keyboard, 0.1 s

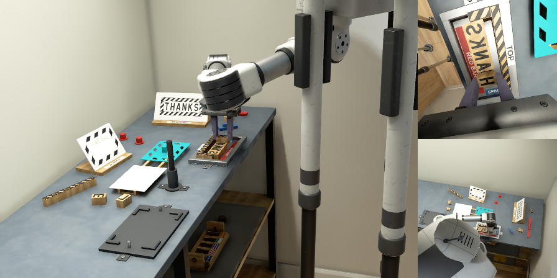R 4 638 1628, 0 100 -1, -94 0 34, 35. Base. Camera 681, -2 37 93, 100 6 0

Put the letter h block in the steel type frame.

> f3 w1 x12
